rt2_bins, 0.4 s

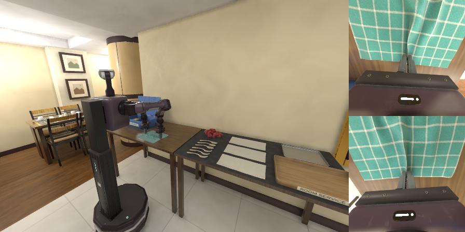R 496 -153 14, 0 4 -100, 100 -8 0, 3. L 516 106 14, 0 -4 -100, -100 7 0, 3. Base. Camera -591 -1067 656, 81 53 -26, 54 -84 -3

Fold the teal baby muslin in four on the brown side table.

0 128 128 133 128 128 128 255 128 128 133 128 128 128 241 128 128 128
